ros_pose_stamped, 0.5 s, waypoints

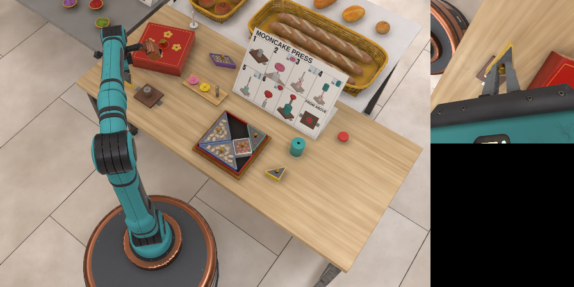R 583 231 120, -1 1 -100, 86 50 0, 13. Base. Camera -411 -443 1536, 47 14 -87, 25 -97 -2
pose: {position: {x: 0.5831, y: 0.2307, z: 0.1196}, orientation: {x: -0.499, y: -0.867, z: -0.001, w: 0.004}}
gripper: {position: 0.0132}
base: {forward: 0.0000, left: 0.0000, turn_left: 0.000}

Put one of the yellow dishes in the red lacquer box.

pose: {position: {x: 0.5015, y: 0.0308, z: 0.1228}, orientation: {x: -0.235, y: -0.972, z: 0.000, w: 0.000}}
gripper: {position: 0.0000}
base: {forward: -0.0001, left: 0.0000, turn_left: 0.000}
